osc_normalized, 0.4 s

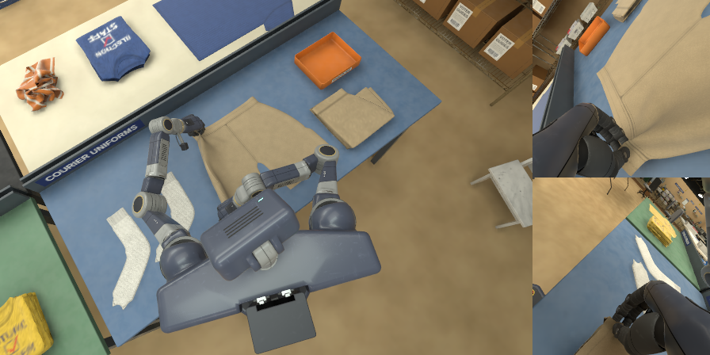R 231 86 891, 5 5 -100, -37 93 3, 0, tips 16 46 122, 22 58 125, 4 56 124, -12 53 122, -28 55 109. L 661 155 849, 13 6 -99, -37 93 1, 0, tips 15 -44 122, 19 -60 125, 4 -57 124, -12 -53 122, -27 -54 109. Base. Camera -24 0 2016, 33 -7 -94, -26 -97 -1

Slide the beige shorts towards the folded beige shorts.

[0.083, -0.188, 0.275, 0.053, 0.020, -0.001, 1.00, 0.001, 0.006, -0.002, -0.002, -0.006, 0.000, 0.001, -0.008, 0.001, 0.000, -0.007, 0.000, 0.000, 0.000, 0.000, 0.025, -0.068, 0.126, 0.023, -0.003, -0.001, 1.00, 0.000, 0.000, 0.000, 0.000, 0.000, 0.000, 0.000, 0.000, 0.000, 0.000, 0.000, 0.000, 0.000, 0.000, 0.000, 0.000, 0.000, 0.000]
